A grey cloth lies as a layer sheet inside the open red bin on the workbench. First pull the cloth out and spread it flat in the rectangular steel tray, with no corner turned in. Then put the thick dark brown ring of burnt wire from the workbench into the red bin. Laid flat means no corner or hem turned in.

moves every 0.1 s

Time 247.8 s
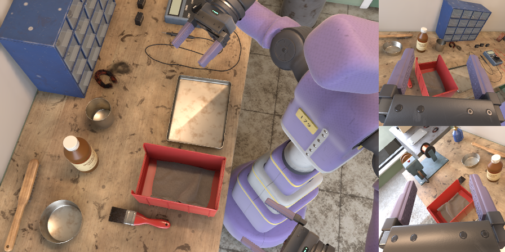C567 R499655351435529430434523571068e520685417 L528667275419507558557486581068e599709254

R502499500 L502499500
R502500500
R501501499500499499500
R500503497499499497500 L501500501
R499506495499498494500e496503496
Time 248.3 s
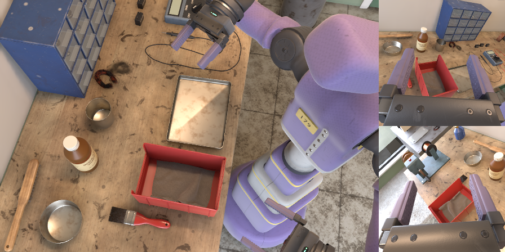C567 R498656350437531429434526570068e520685417 L528667275419507558557486581068e599708254

R498509492499497492500e494506495
R498511488498496490500e493506493
R499514485498495487500e493504492
R499516483499494486500e492504490
R500518480499494485500e491504488
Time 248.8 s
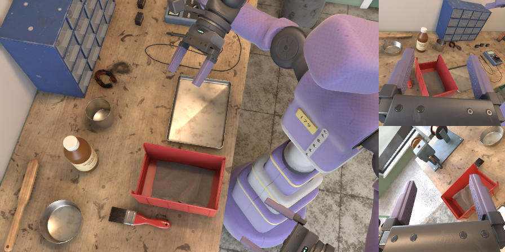C567 R496664342452542423435543563068e516687413 L528667275419507558557486581068e598708254

R503520476500493483500e489504486
R505522473501492482500e487504481
R508524471503492482500e487502481
R511526469505492482500e487500480
R514527469507492482500e486500476
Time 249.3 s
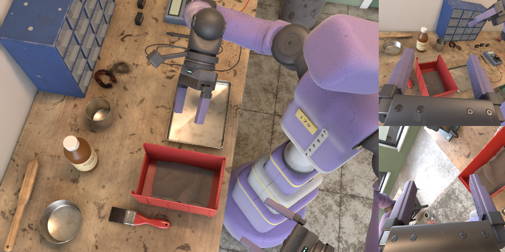C567 R499677326482559421445560558068e509689403 L528667275419507558557486581068e599708254

R516528469509493483500e487497477
R518530471511494484500e488495476
R519532474513494486500e489493476
R519534478515495488500e490492475
R518534482516498490500e492487477
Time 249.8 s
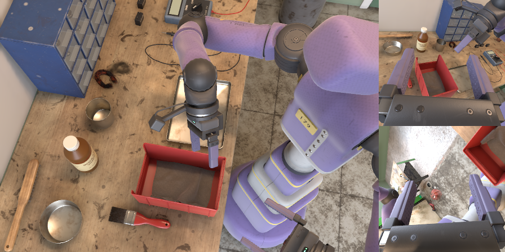C567 R509696310508578438456558568068e503686390 L528667275419507558557486581068e599709253

R516534487517500492500e493487477
R512535494518501494500e495486478
R507534499519502497500e496484481
R503531503519503499500e497483481
R499529507518505501500e499484483 Le499499500
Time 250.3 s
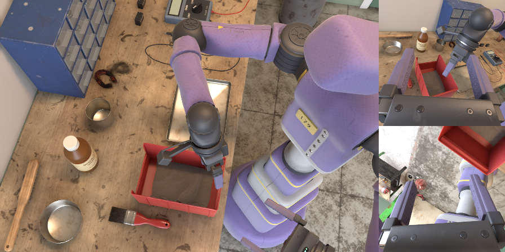C567 R513715308513594468463534586068e501677380 L528666275419507558557486581068e599708254

R495526511516506502500e500484487
R492522513515506503500e501484488
R490518514513506504500e502485487
R489514514512507505500e502487490
R490510514510506505500e502489491
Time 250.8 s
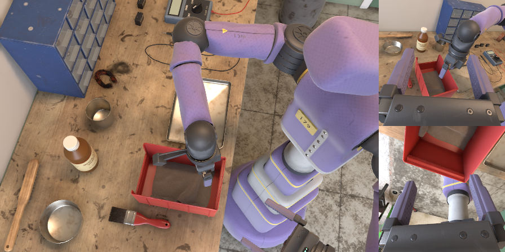C567 R507726315504600493473508596068e502669374 L528666275419507558557486581068e599708253

R492507512507504504500e501494495
R493505509505503503500e501496495
R495503507504503502500e501496495
hold
hold
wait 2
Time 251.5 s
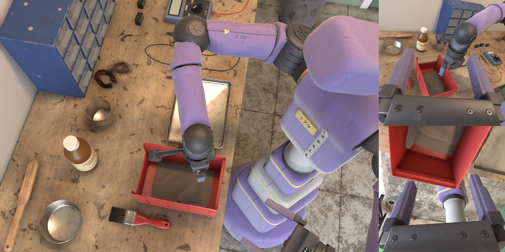C567 R504728318500600500477500597068e502666372 L528667275419507558557486581068e599708253

hold
R502499502
hold
R501499502
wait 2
R502507502500498499496
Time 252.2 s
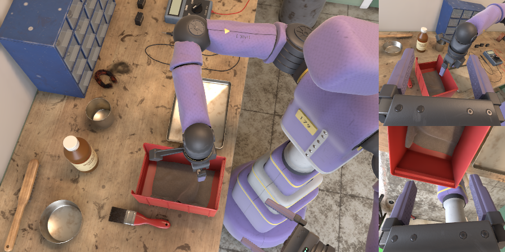C567 R504728318500600500477500597068e502666373 L528667275419507558557486581068e599708253

R504516502501497496484
R506527503503495493500
R508536504503492491476
R510542505503491490500
R510544506503491489500
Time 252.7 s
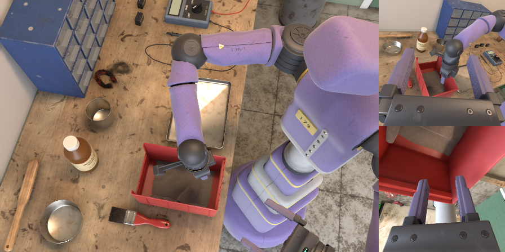C567 R508747320516598507464499593034e501676369 L528667275419507558557486581068e599708253

R509542505503492490500
R509539505503494491500
R509536505503496493500
R508533505502497495500
R506528504502498496500
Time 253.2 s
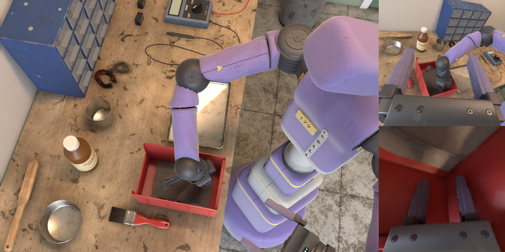C567 R512768322530594515455500590034e503691362 L528667275419507558557486581068e599708253

R504523503501499497500
R503517503
R502512502500500500500
R501508501
R501504501
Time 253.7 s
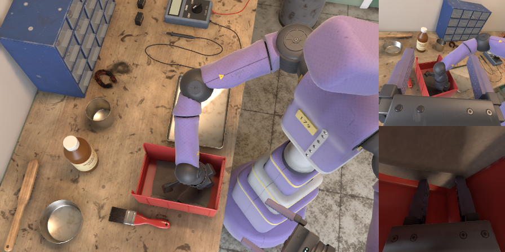C567 R513776322532593516455500589034e505698359 L528667275419507558557486581068e599708253

R500502501
hold
hold
R501502501500500500490
R501502502500500500490
R501502502500500500490
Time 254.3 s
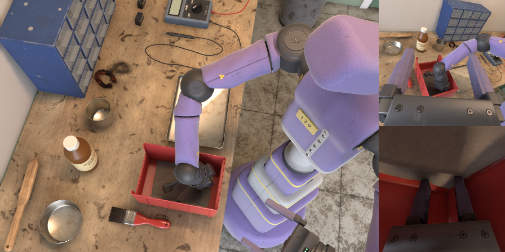C567 R513776322532593516455501589025e505698359 L528667275419507558557486581068e599708253

hold
R501502502500500501494
L501499502
R500502503500500500492
hold
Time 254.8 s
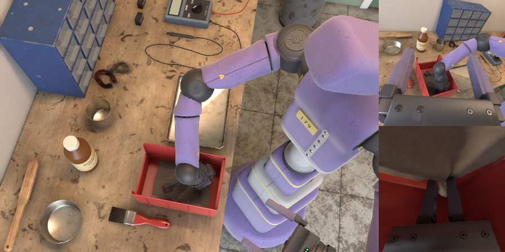C567 R513776322532593516455501589011e505698359 L528667274419507558557486581068e599708253

hold
R501503502
R501503502501500501495
R501503503501500501495
hold
hold
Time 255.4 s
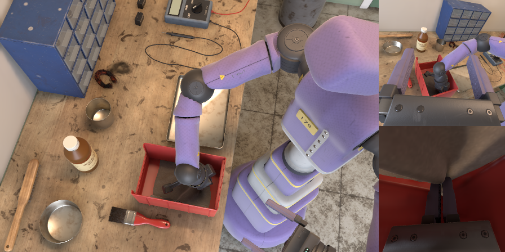C567 R513776322532593516455500589003e505698359 L528667274419507558557486581068e599708253

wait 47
R501503502
hold
hold
R500499502 L500502502
R499493502 L500504503500499501497
R498484501 L501507505500498503500
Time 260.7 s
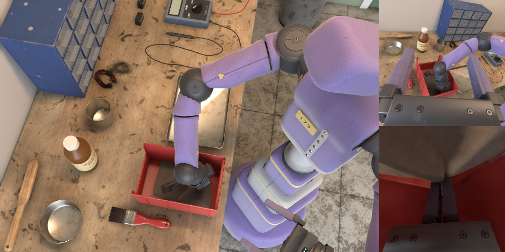C567 R512774322531593516455499589003e505697359 L528668275418506557556487582068e599709254

R498475500 L502509507500498503495
R496468499498500502500e494478504 L501511507500498503500
R493462498497500505500 L501512507500498503500
R490456498496500508500 L500512507500498504500
R490453498495501511500 L500512507499498504496
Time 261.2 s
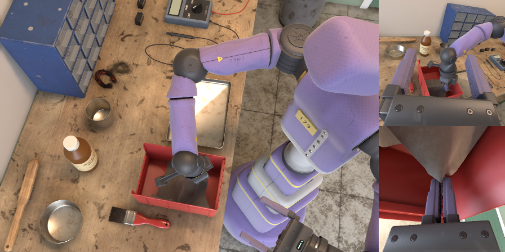C567 R508753320522597511455500589003e501684364 L528675278416500554553491584059e603717258

R491454498495503512500 L501513507499498503500
R494457499496506511500 L501512506500498503500
R498462499497510510500 L500512506500498503500
R501468499498513510500 L500512506500497503495
R502471499499514509500 L501512506500497503500
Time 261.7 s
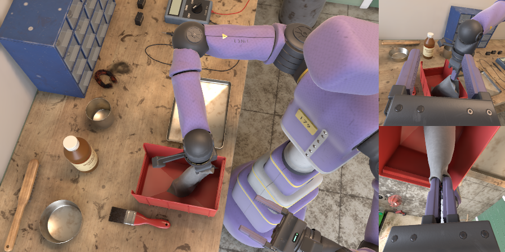C567 R506733319502600503471498596003e502669371 L527682281413495549550494587054e607724264

R503471499499515509500 L501513506500498503500
R504471500498516509500 L501513506500498503500
R504472500498515509500 L501512506500498503496
R504472500499515509500 L501512507500498504500e502511517
R503472501499516509500 L500512506500498504500e502511518
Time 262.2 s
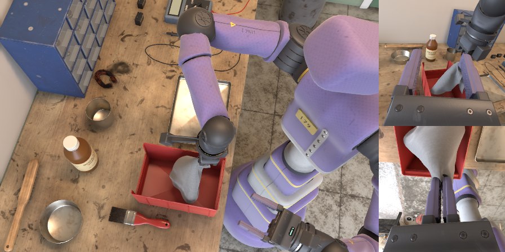C567 R508717318485599502501499600003e504659372 L527689284412488546546497589050e610730272

R501473502500516509500 L500512506500498503500
R499474502501515509500 L500512507500498503495
R496475503502515509500e510482492 L500512507500497503500
R494475504503516508500 L499512508500497503500
R494476505504516508500 L495510512500498503500
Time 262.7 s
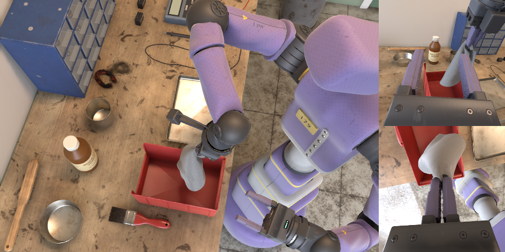C567 R505702320471595511531498595003e509649369 L526696287411483541542500591045e613735282

R493476505504515508500 L491509517500499502494
R493476505503515508500 L487508521500498502500
R493476505503516509500 L484507524501498502489
R492477506504516508500 L484507525501499502500
R490478507504516507500 L484507525501499502500
